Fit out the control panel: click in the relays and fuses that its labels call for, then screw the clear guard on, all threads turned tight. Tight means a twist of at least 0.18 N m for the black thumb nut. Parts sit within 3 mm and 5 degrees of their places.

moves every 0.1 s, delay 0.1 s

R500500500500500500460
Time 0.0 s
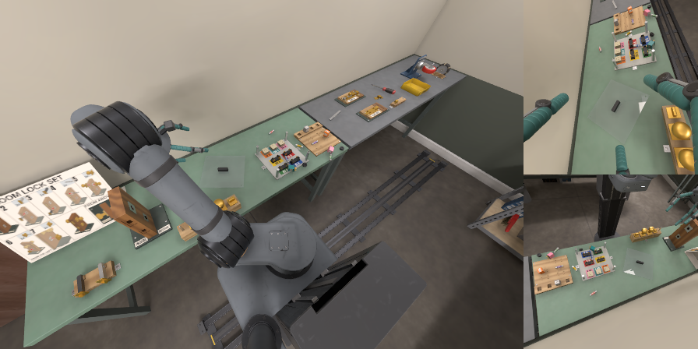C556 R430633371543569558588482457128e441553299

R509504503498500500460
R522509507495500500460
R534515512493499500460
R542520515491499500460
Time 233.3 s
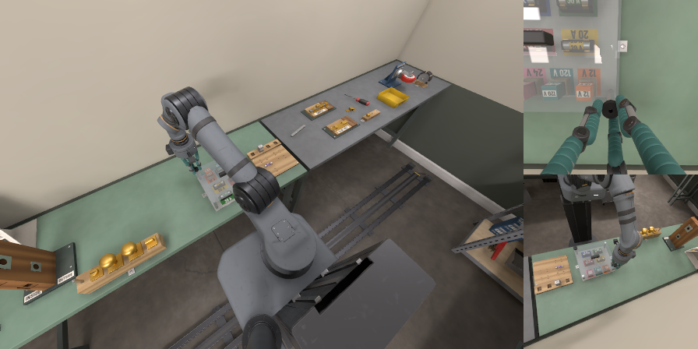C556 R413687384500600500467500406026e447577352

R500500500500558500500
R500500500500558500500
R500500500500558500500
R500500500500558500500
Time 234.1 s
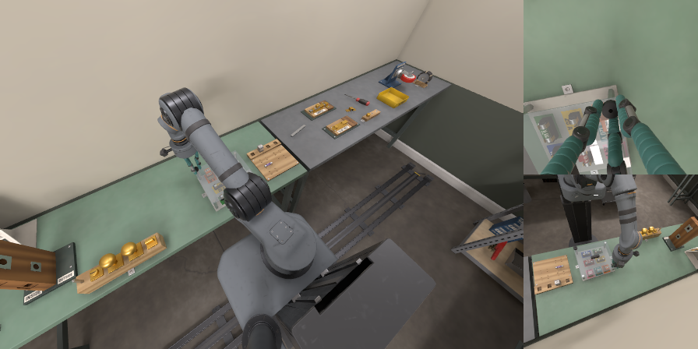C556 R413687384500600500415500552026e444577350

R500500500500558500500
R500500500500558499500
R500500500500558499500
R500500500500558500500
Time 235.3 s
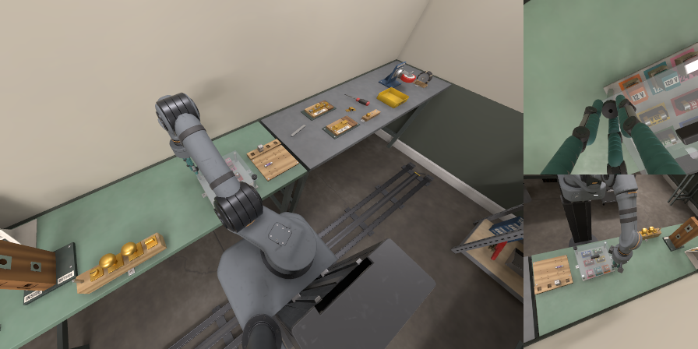C556 R413687384500600500564500577028e442578347

hold
R500500500500499500500
R500500500500484500500
R500499500500461500500
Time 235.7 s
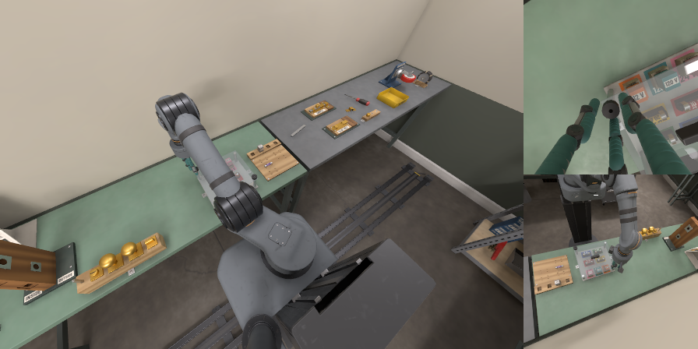C556 R413687384500600500561500579037e442578347

R500498500501447500500
R500499500500444500500
R500500500500443500500
R500500501500443500500
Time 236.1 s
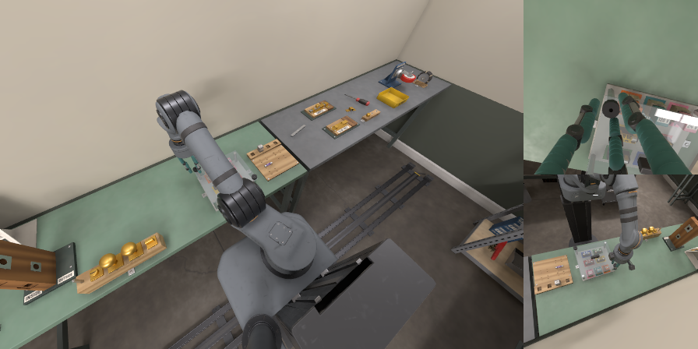C556 R413687384500600500488500599037e442577348

R500500500500443500500
R501500500499443500500
R500500500499443500500
R500500500500443500500
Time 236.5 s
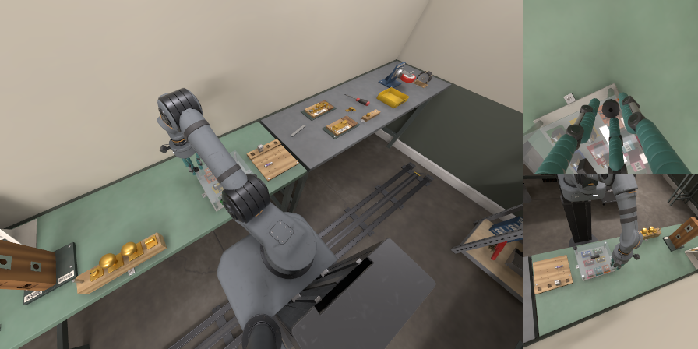C556 R413687384501600500416500554037e443576349

R500500500500443500500
R500499500499443500500
R500500500499443500500
R500500500499443500500
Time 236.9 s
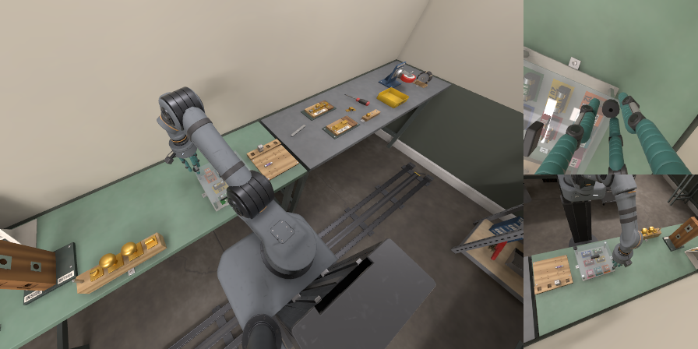C556 R413687384501600501404501471037e445576350

R500500500499443500500
R500500500500443501500
R500500500500442501500
R501500500500443500500
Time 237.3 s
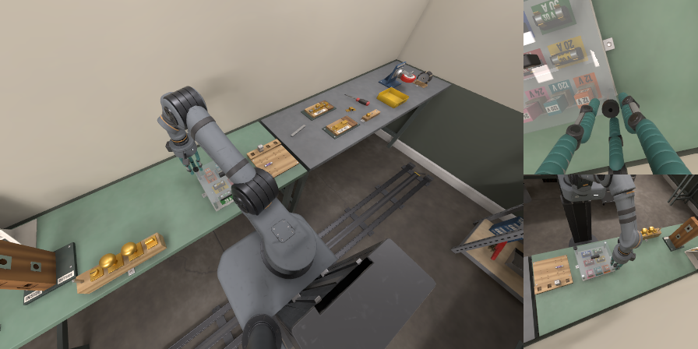C556 R413687384500600501461501408037e446577351

R500500500500443499500
R500500500499443499500
R500500500499443500500
R500500500500443500500
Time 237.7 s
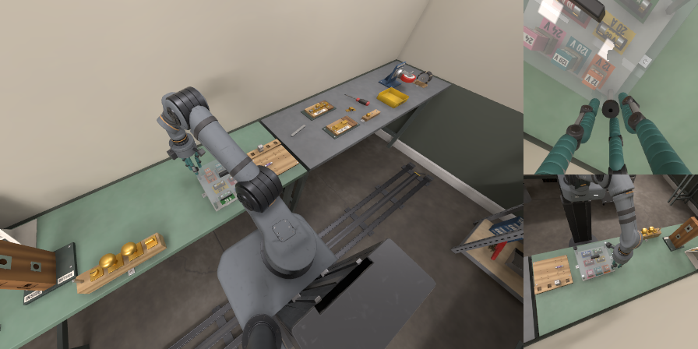C556 R413687384500600500546500411037e447577352

R500500500500443500500
R500500500499443500486
R500501500499458500500
R500501500500481500500
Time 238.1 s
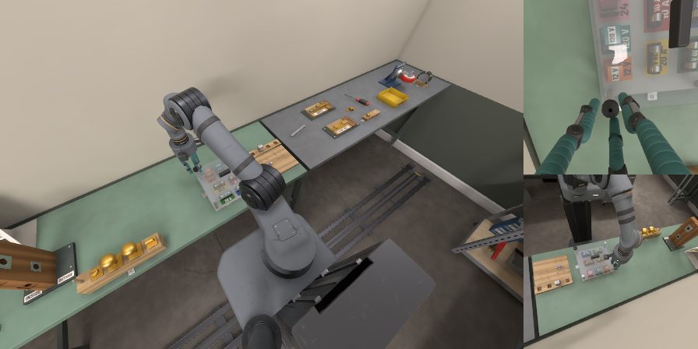C556 R413687384500600500597500475036e449578353

R500500500
hold
R500499500500516500500
R500499500500540500500
